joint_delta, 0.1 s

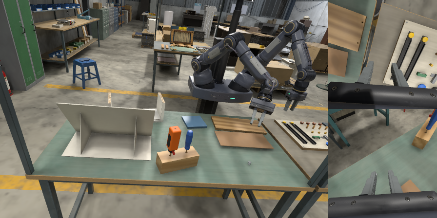R joints -33 62 -4 72 -70 56 -76, 644 -10 203, 61 -37 -71, -52 -86 0, 26. L joints -4 21 -23 109 -15 47 4, 408 330 182, 0 0 -100, -20 98 0, 40. Torso joints 591. Base. Camera 1420 -549 682, -87 8 -49, 3 99 11

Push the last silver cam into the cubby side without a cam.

R499501500499500500500500 L501500500500500500499500 B500500500
